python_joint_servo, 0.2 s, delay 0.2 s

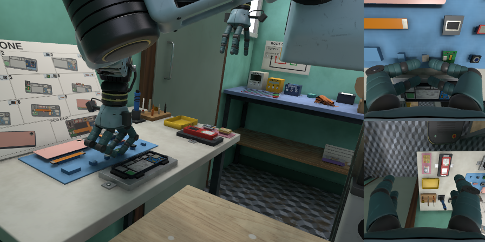R joints -9 126 16 130 122 -72 -47, 355 -270 1122, 0 0 -100, 0 100 0, 112, tips 19 -66 131, 19 66 131, -19 66 131, -19 -66 131. L joints 54 46 -81 96 -117 76 -39, 447 202 837, 0 0 -100, 0 -100 0, 12, tips 19 14 109, 19 -14 109, -19 -14 109, -19 14 109. Torso joints 775. Base. Camera -9 659 1119, 49 -83 -26, -84 -53 11
right.servo_j([-0.150, 2.199, 0.285, 2.274, 2.121, -1.251, -0.818])
right.gripper.move(0.112)
right.move_thumb(0.019, -0.066, 0.131)
right.move_index(0.019, 0.066, 0.131)
right.move_middle(-0.019, 0.066, 0.131)
right.move_ring(-0.019, -0.066, 0.131)
left.servo_j([0.944, 0.807, -1.408, 1.682, -2.035, 1.325, -0.674])
left.gripper.move(0.012)
left.move_thumb(0.019, 0.014, 0.109)
left.move_index(0.019, -0.014, 0.109)
left.move_middle(-0.019, -0.014, 0.109)
left.move_ring(-0.019, 0.014, 0.109)
torso.move(0.775)
base.move(0.000, 0.000, 0.000)

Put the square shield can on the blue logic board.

left.servo_j([0.929, 0.791, -1.412, 1.660, -2.049, 1.311, -0.640])
